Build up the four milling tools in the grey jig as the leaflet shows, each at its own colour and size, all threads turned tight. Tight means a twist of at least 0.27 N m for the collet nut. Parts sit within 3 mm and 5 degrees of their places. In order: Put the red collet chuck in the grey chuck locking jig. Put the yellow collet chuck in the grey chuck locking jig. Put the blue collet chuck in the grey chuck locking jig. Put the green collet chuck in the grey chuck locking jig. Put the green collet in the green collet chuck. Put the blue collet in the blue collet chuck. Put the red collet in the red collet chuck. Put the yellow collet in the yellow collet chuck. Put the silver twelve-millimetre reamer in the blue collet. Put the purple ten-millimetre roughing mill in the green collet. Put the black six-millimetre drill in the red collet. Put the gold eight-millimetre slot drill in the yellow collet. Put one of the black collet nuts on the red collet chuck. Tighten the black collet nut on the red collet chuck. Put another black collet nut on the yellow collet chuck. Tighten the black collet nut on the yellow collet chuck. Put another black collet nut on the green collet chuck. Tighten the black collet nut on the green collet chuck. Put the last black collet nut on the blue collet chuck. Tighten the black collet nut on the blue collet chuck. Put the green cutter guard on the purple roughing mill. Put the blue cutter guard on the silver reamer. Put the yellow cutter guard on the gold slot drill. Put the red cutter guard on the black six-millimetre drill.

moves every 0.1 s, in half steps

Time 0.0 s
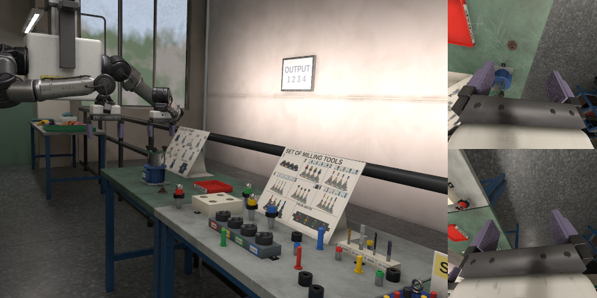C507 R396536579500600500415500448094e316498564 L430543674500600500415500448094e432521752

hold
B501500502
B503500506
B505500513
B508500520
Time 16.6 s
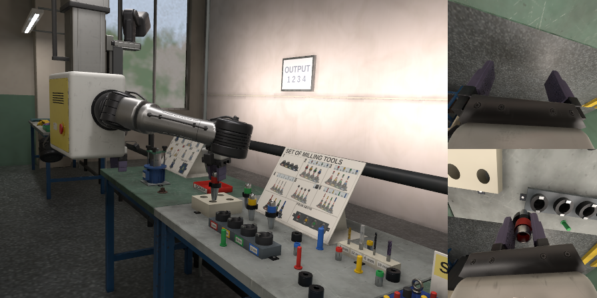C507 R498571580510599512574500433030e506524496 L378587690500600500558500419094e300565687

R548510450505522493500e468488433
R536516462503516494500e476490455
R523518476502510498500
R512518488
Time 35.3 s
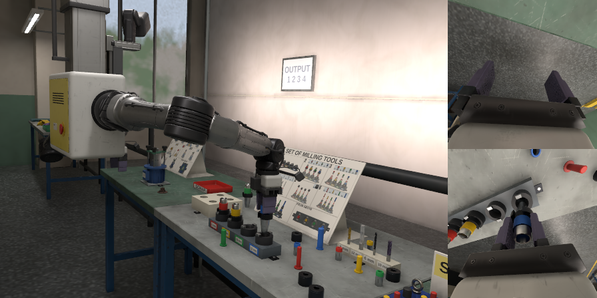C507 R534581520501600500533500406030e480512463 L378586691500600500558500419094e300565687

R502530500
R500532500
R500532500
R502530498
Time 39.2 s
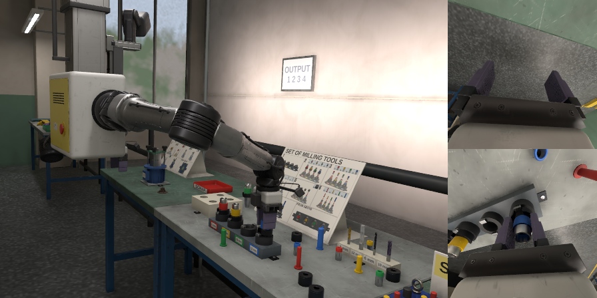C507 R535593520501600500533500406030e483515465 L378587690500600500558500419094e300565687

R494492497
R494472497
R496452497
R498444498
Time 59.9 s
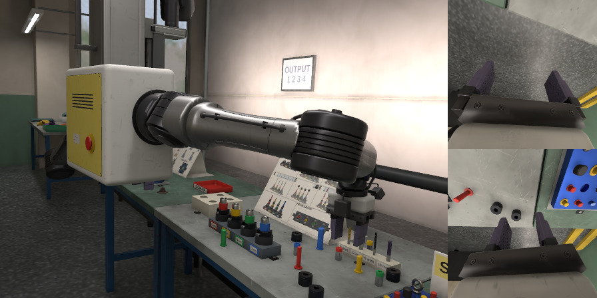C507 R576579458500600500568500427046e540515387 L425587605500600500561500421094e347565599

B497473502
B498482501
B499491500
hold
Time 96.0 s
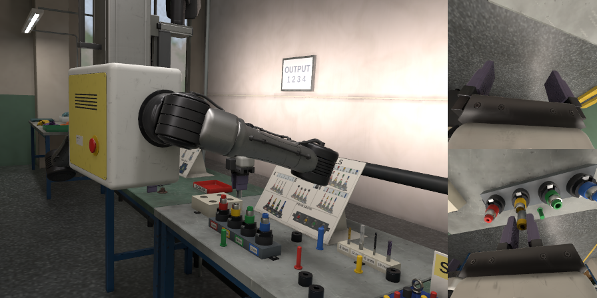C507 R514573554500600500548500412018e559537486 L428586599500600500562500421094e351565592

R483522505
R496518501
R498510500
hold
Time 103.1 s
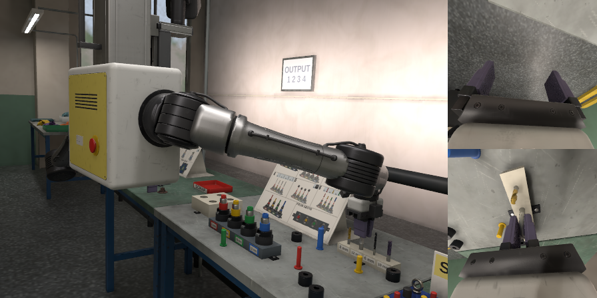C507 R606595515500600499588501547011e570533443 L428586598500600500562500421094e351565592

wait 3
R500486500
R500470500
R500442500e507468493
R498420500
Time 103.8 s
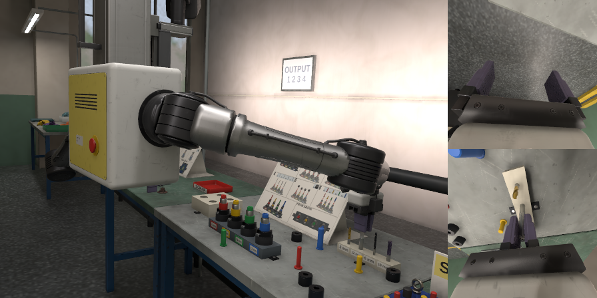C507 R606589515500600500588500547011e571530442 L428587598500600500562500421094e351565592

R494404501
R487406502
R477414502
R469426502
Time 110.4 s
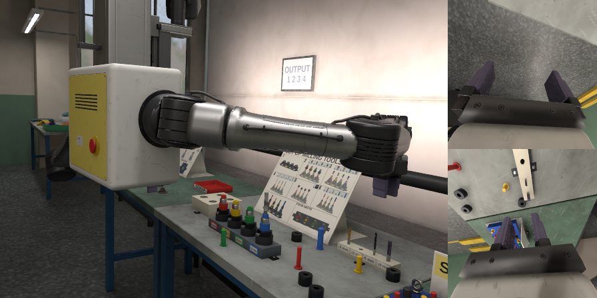C507 R613561496499600500588501547033e570518427 L429586598500600500562500421094e351565592

R532560492e500518510
R523576494e500520510
R515582497
R509574498
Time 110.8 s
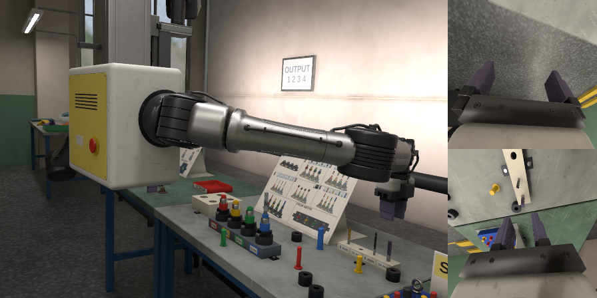C507 R617577495500600500588501548033e570523429 L429587598500600500562500421094e351565592

R504560499
R502544498
R500530500
R500518500
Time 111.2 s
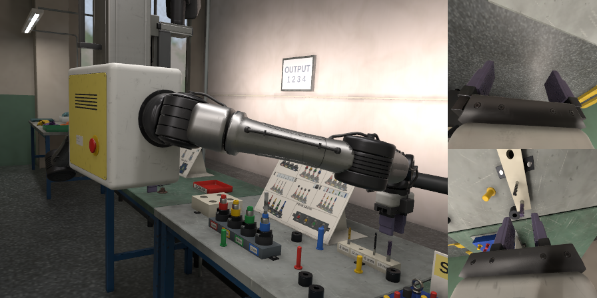C507 R618586495500600500588500547033e570527430 L428586598500600500562500421094e351565592

R500510500
R500504500
hold
hold
R500508498
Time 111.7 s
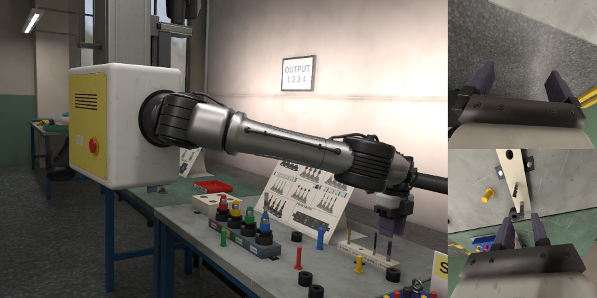C507 R618587495500600500588500547033e570528430 L428586598500600500562500421094e351565592

R498518498
R498534498
R500544500
R500542500
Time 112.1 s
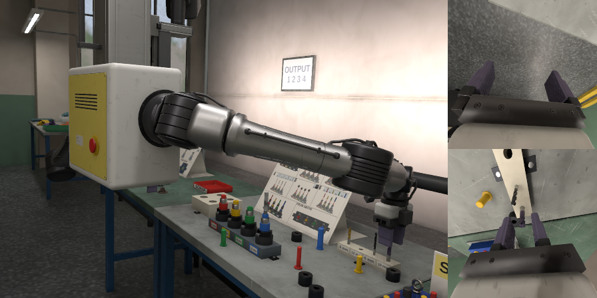C507 R618594495500600500588500547033e569530431 L428587598500600500562500421094e351565592

R500534500
R500524500
R500516500
hold
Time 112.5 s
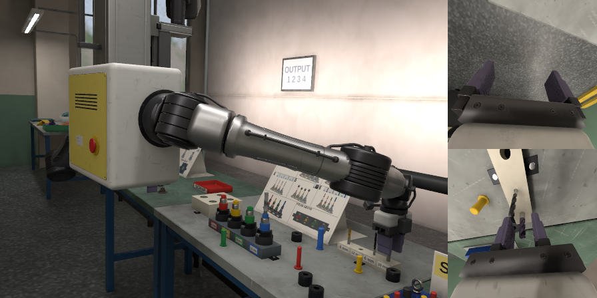C507 R618599495500600500588500547033e569533432 L428586598500600500562500421094e351565592

hold
R500498500500500500467
hold
R500500500
hold
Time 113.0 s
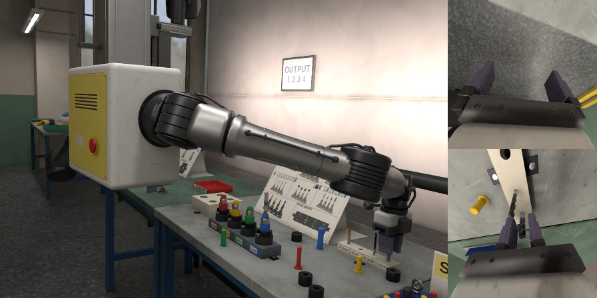C507 R618599495500600500588500547019e569533432 L428586598500600500562500421094e351565592

hold
hold
hold
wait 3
R500486500
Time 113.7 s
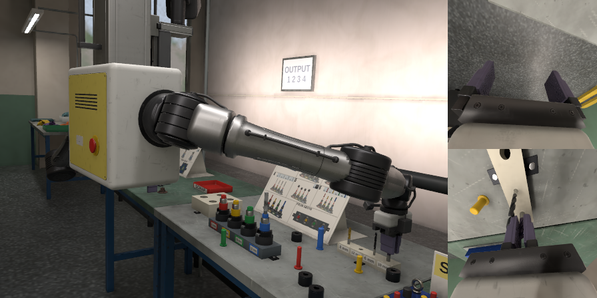C507 R618599495500600500588500547009e569533432 L429586598500600500562500421094e351565592

R500468500
R500440500
R498418500e505462485
R495406503e505454485
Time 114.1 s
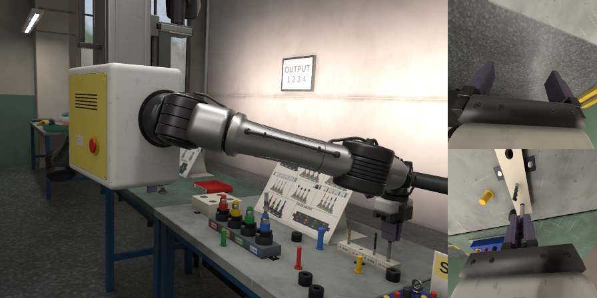C507 R617587495500600500588500547009e570528430 L428586598500600500562500421094e351565592

R489406506
R478416510
R471424513
R460436519
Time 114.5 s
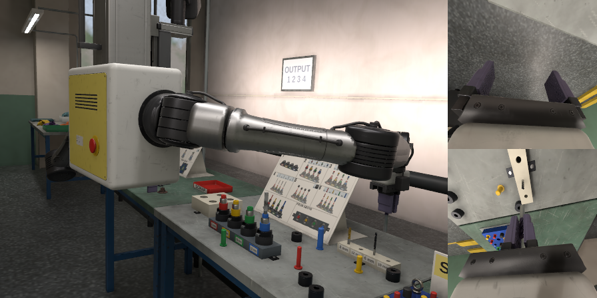C507 R613569497500600500588500547009e570521427 L428587598500600500562500421094e351565592

R451448523
R442464528
R433476530
R422488534e501494504
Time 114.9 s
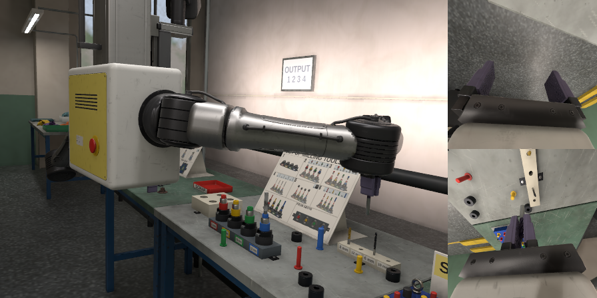C507 R601560502500600500588500547009e570518427 L429587598500600500562500421094e351565592

R413496541e502498511
R399500548e504500521
R386500554
R382500553
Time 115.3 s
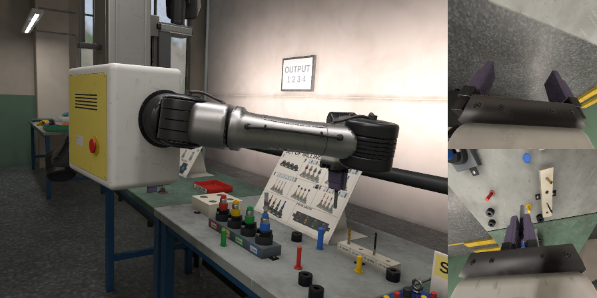C507 R580559512501600500588500547009e571518431 L428587598500600500562500421094e351565592

R380500555
R382502553
R380500555
R382500553e501502582
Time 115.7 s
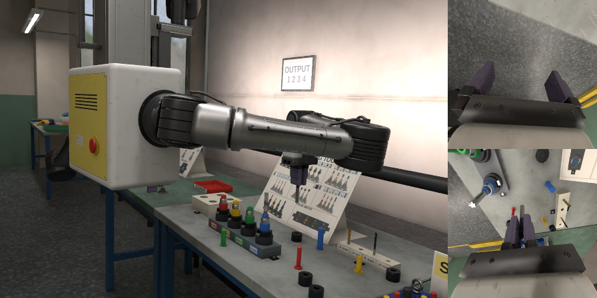C507 R554560524500600500588500547009e572520445 L429587598500600500562500421094e351565592

R386502552
R397504548
R409508542
R429514533
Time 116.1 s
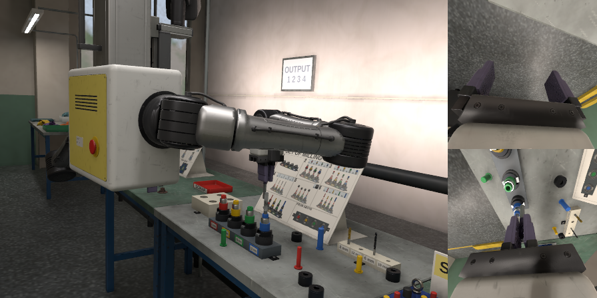C507 R532560534500600500588500547009e571522463 L428586599500600500562500421094e351566592

R447518525
R467522514
R484522507
R496516501
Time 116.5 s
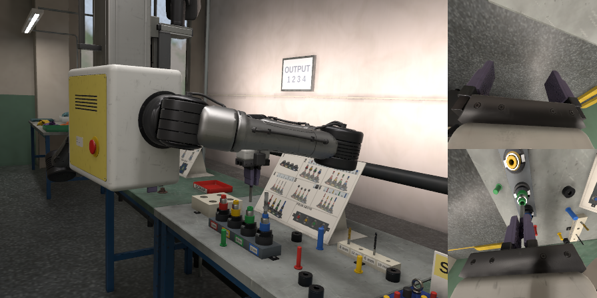C507 R524565538500600500588500547009e569525470 L428586599500600500562500421094e351566592

R500510500
hold
hold
hold
R500508498
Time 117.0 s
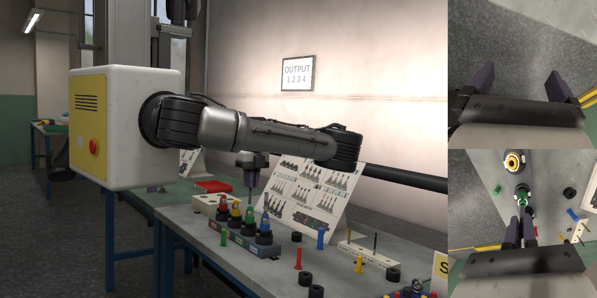C507 R523566538500600500588500547009e569526470 L428586598500600500562500421094e351566592

R502516498
R502524498498500500500
R500530500
R500532500
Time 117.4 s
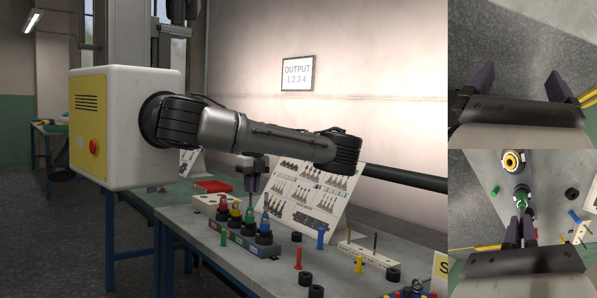C507 R524571537500600499588501547009e568528469 L429587598500600500562500421094e351566592

R500532500
R500528500
R500522500
R500514500
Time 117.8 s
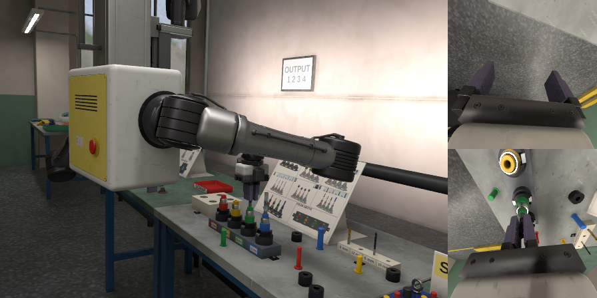C507 R524577537500600499588501547009e568532469 L428586598500600500562500421094e351566592

R500508500
R500504500
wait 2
R500504500500500498519
hold
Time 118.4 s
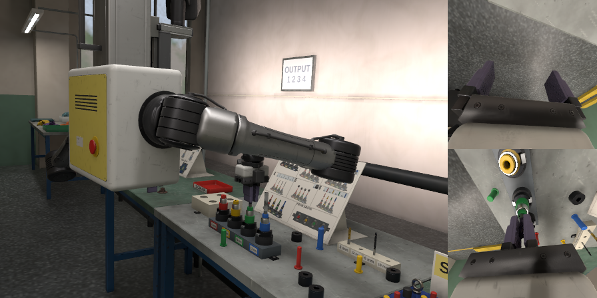C507 R524578537500600499588500547009e567532469 L429587598500600500562500421094e351566592

R500504500500500500500
hold
hold
hold
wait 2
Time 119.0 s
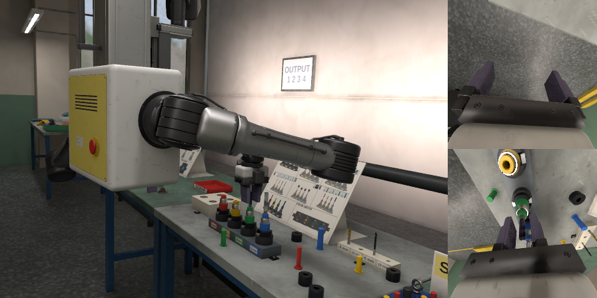C507 R524578537500600499588500547028e567532469 L428586598500600500562500421094e351566592

R500486500
R500470500
R500454500
R502444498
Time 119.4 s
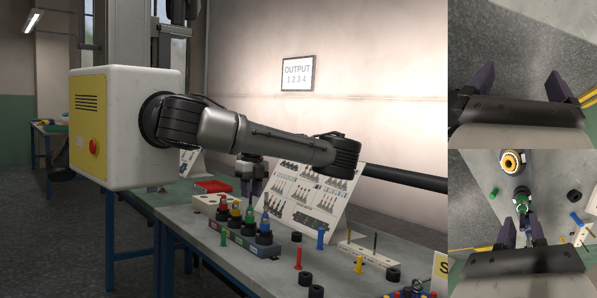C507 R524573537500600499588500547028e568530469 L428586598500600500562500421094e351566592

R513448496
R529460489
R559474478e513474454
R587482468e515476430
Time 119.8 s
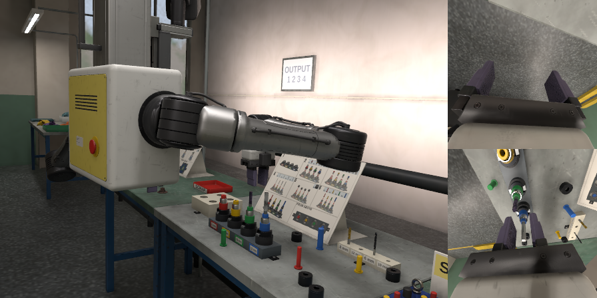C507 R530564535500600499588500547028e570524464 L428586599500600500562500421094e351565592

R609490459e514484415
R618498455e510488414
R620500455
R622498456
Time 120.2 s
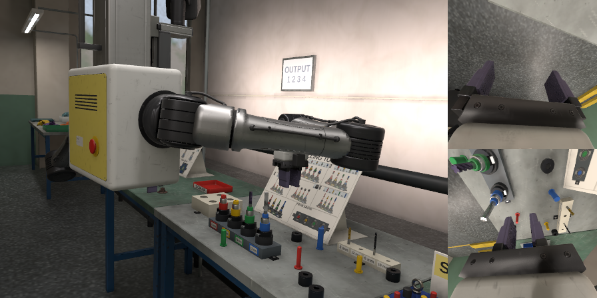C507 R555562526500600499588501548028e572521447 L428587598500600500562500421094e351565592

R622498456
R623500454
R620500455
R616500459502500498500
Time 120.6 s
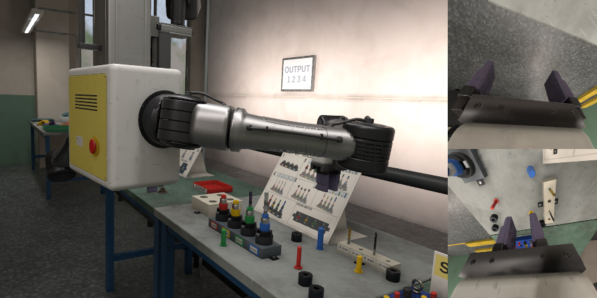C507 R581562516500600499588501548028e572520435 L428586598500600500562500421094e351565592

R607504463
R596512465e500494492
R579522470
R568532476
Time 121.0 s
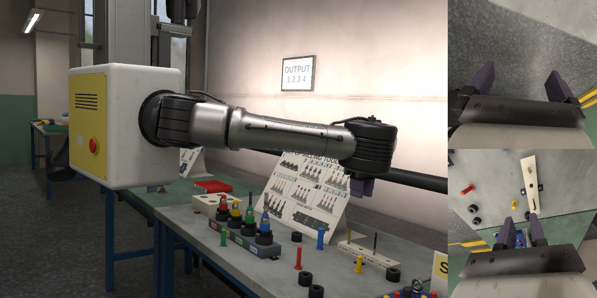C507 R602564508500600500588500548028e571519432 L429586598500600500562500421094e351565592

R552548481
R539558487
R526562493
R515558497
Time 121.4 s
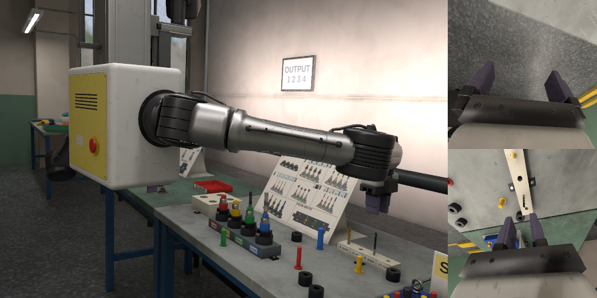C507 R611576505500600500588500548028e571524434 L429587598500600500562500421094e351565592

R506546499
R500532500
R500520500
R500512500
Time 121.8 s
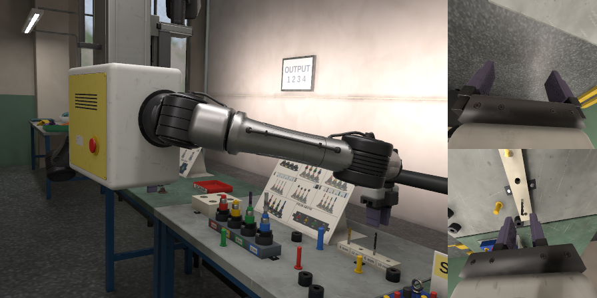C507 R612583505500600500588500548028e570527435 L428586598500600500562500421094e351565592

hold
hold
hold
R500508500
R500518500
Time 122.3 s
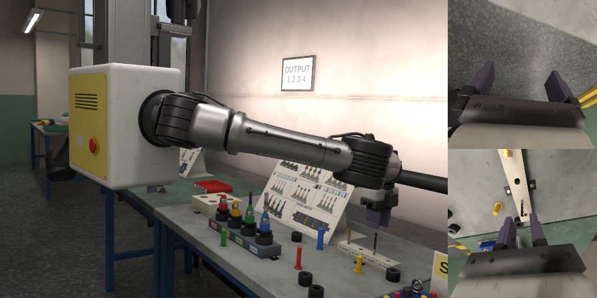C507 R612584505501600500588500548028e570528435 L429586598500600500562500421094e351565592

R500534500
R500544500
R500544500
R500534500e499508506
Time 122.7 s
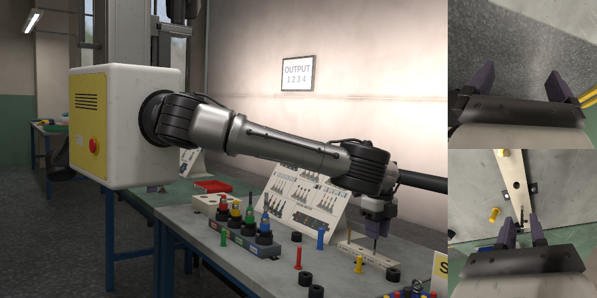C507 R612593505500600500588500548028e570531436 L428587598500600500562500421094e351565592

R500524498
R502514498
hold
hold
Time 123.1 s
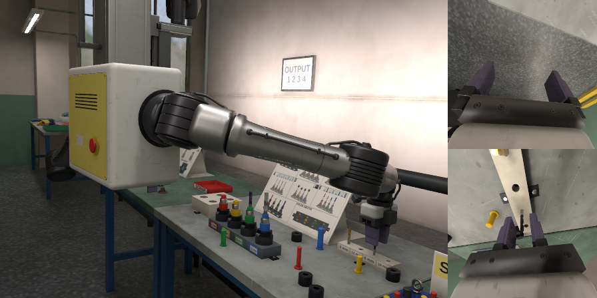C507 R612596504500600500588500548028e570532437 L428586598500600500562500421094e351565592

R500500500500500500472
R500500500
hold
hold
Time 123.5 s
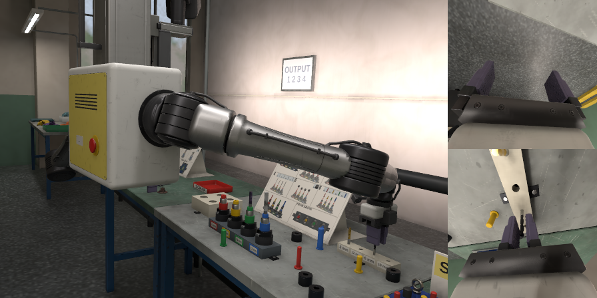C507 R612596504500600500588500548011e570532437 L428587598500600500562500421094e351565592

hold
hold
hold
hold
R500486500
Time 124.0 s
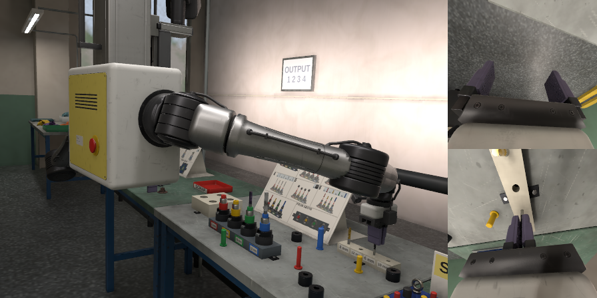C507 R612596504500600500588500548005e570532437 L428587598500600500562500421094e351565592

R500468500
R500442500
R500420502
R495406505
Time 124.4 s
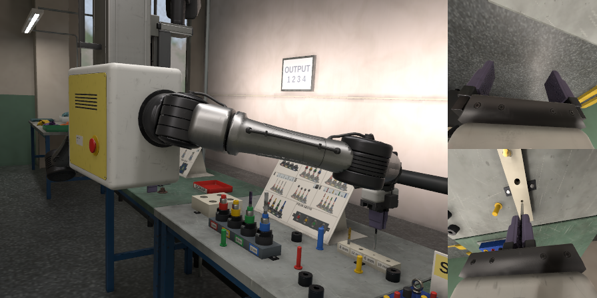C507 R612582505501600500588499548005e570528435 L428586598500600500562500421094e351565592

R488406508500500502500
R482414511e505460497
R473424515
R463438522
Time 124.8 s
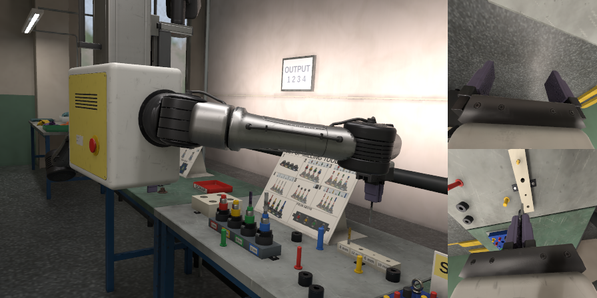C507 R607564507500600500588500547005e571520434 L429587598500600500562500421094e351565592

R456450528
R449462535
R440474538
R429486544
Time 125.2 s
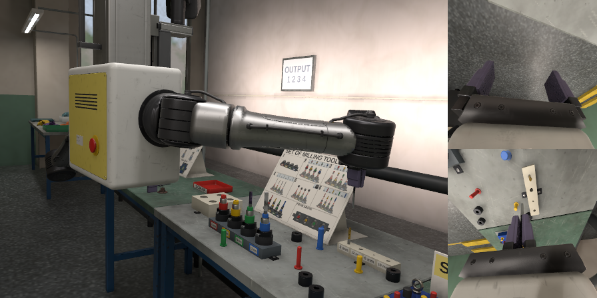C507 R595557515500600500588500547005e572517436 L429587598500600500562500421094e351565592

R417494550e503498529
R405500560e503496539
R396500566
R390500567
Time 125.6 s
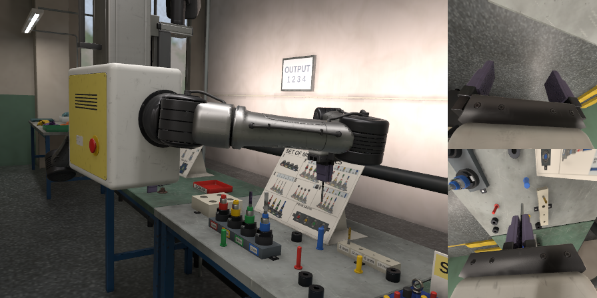C507 R574557528500600500588500547005e572517445 L429587598500600500562500421094e351565592

R390500567
R392500567
R392500567
R392500567500500500500e486498587
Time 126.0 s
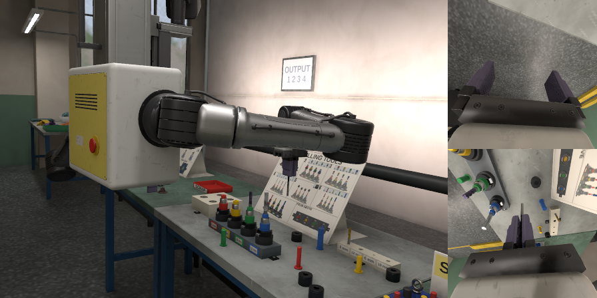C507 R551557542500600500588500547005e571519461 L429587598500600500562500421094e351565592

R392500567
R392500567
R390500567
R392502565
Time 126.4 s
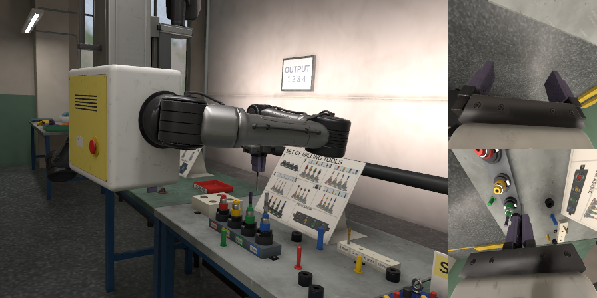C507 R527557557500600499588500547005e565519482 L428586598500600500562500421094e351566592

R398502564
R408504558
R420508548
R436514539
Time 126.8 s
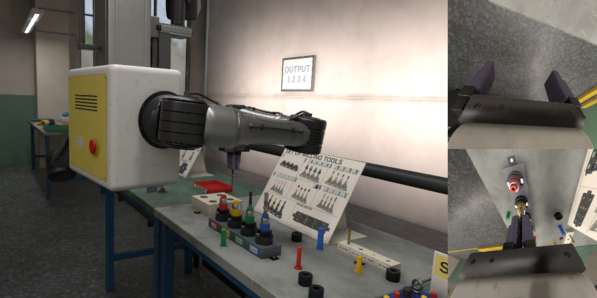C507 R508558568500600499588500547005e555520500 L428586599500600500562500421094e351565592

R452518530
R472520517
R486520508
R495516503
